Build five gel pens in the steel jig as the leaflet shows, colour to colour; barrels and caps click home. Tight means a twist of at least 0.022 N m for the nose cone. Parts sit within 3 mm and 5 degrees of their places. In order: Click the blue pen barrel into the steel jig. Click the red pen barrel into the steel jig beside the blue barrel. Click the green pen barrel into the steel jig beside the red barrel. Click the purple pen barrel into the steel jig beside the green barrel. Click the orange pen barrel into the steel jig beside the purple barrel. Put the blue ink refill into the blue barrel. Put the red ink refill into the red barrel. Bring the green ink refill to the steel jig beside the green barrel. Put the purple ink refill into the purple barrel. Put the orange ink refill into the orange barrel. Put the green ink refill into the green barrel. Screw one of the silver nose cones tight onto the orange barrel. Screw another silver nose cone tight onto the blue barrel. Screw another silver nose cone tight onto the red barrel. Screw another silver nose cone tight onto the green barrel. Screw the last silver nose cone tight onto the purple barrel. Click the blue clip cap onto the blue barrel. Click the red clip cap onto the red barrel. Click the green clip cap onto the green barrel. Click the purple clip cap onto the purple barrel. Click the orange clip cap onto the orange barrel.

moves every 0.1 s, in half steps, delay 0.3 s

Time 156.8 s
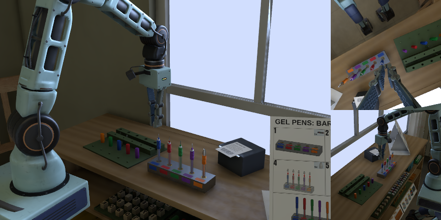C520 R490617542500600500434500575010e439506482

R507516498500494500500e522506491
R503514500
hold
hold
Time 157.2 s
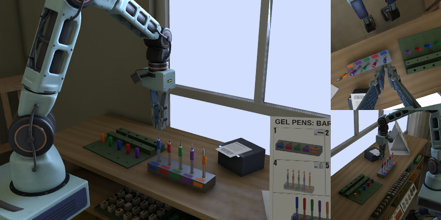C520 R493619540500600500427500568010e447507478

R500504500
R500508500
R500516500
R499522499
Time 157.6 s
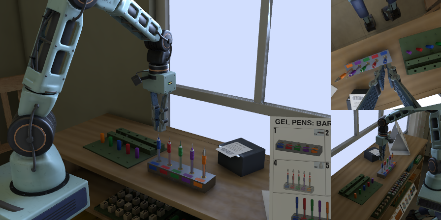C520 R494620540500600500426500568010e448508478

R500524497
R501522499
R500518500
R500514500
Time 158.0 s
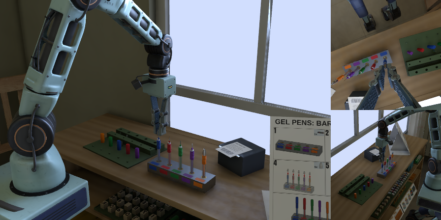C520 R493624540500600500426500568010e450509478

R500506500
hold
hold
R501502499501524499500
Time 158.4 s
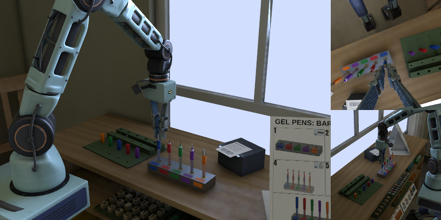C520 R494627540500600500426500568010e452509479

R501502499501552499500
R503502497500582500500
R503502494500604500500
R503502494500616500500
R500502494500618500500
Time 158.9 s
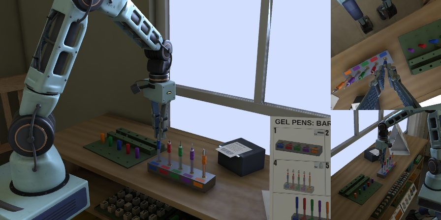C520 R494627540500600500440500580010e451509479

R498502493500618500500
R497502494500618500500
R496502496500618500500
R496500496500616500500
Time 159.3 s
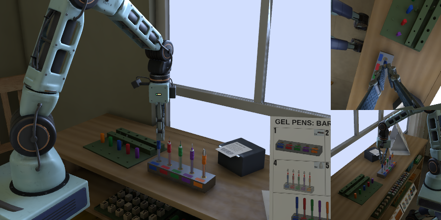C520 R494627538500600500517500599010e448508482

R494500497500618500500
R493500499500618500500
R494500500500616500500
R494500500500616500500
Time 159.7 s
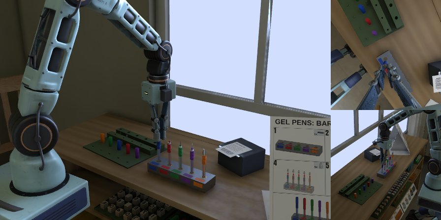C520 R493627537500600500586500550010e444508483

R494500503500616500500
R496500504500612500500
R497500503500584500500
R499500501500556500500
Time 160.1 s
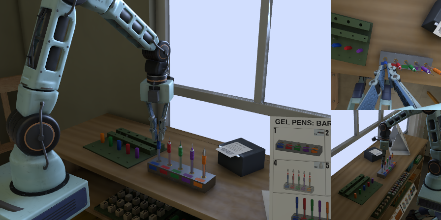C520 R492627537500600500594500466010e442507485

R499500501500542500500
R499500501500538500500
R500500503500538500500
R500500503500544500500
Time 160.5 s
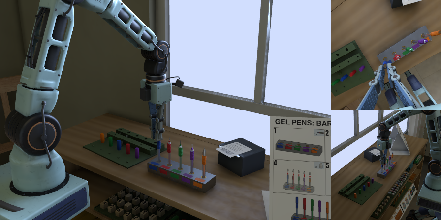C520 R491627538500600500554500416010e440507487

R499500504501570499500
R500500506501598499500
R500500506500612500500
R503500506500616500500
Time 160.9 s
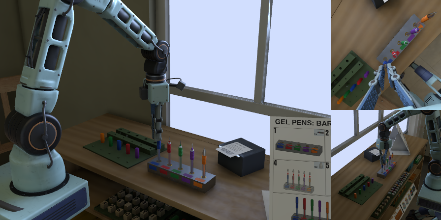C520 R491627538499600500526500404010e440507488

R503500506500616500500
R504500504500616500500
R506500503501616499500
R506500503501612499500
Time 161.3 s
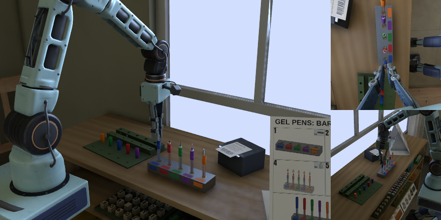C520 R491627540500600500449500414010e438507490

R504500501500584500500
R504500501500556500500
R503500500500542500500
R503500500500538500500
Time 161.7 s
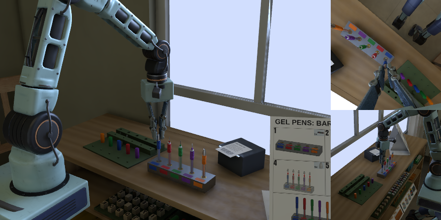C520 R492627540500600500402500482010e437508493

R503500500500538500500
R503500500500542500500e500500497
R504500498500570500500
R506500497500594500500
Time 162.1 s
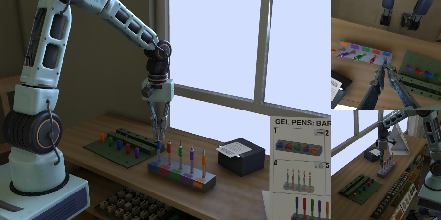C520 R493627540499600500402499519010e436508494

R503500497500580500500e475504526
R500500497499554499500e457510548
R500500500499538499500e449516559
R501498499499524499500e466512542
